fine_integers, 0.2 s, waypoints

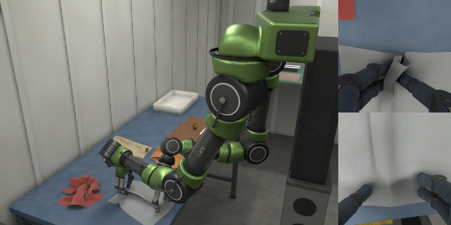R 387 35 877, 1 -1 -100, -8 -100 1, 62, tips 0 -40 145, 12 39 146, -12 39 146. L 570 19 876, 0 2 -100, -7 -100 -2, 2, tips 0 10 143, 12 -9 145, -12 -10 145. Base. Camera -71 959 1690, 39 -84 -38, -91 -41 -1
38657,3456,87705,31306,-1179,99,6216,0,-4012,14536,1151,3884,14640,-1151,3943,14650,57010,1876,87551,-31202,1119,46,215,0,998,14343,1151,-877,14501,-1152,-975,14488,0,0,0

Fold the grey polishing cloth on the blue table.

38661,3451,87627,31288,-1168,100,6171,0,-3984,14548,1151,3944,14641,-1152,4000,14653,56997,1888,87503,-31202,1120,56,463,0,1024,14401,1151,-940,14627,-1152,-985,14554,-6,10,5
